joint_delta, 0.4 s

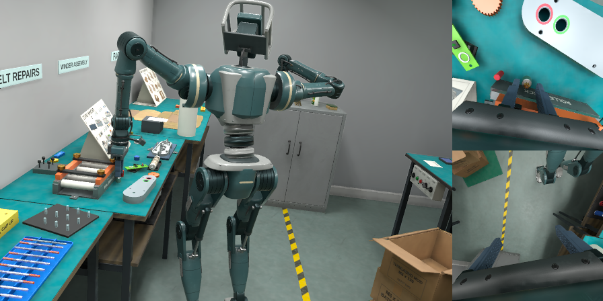R joints 146 87 -122 125 -73 108 -140, 308 -369 312, 0 0 -100, 0 100 0, 110. L joints 33 129 -117 126 -106 12 -111, -1 501 43, 0 0 -100, -94 34 0, 33. Torso joints 424. Base. Camera -1493 722 644, 87 -40 -30, -38 -92 12

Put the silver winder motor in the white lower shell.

L563475460479433525555500 B500500500
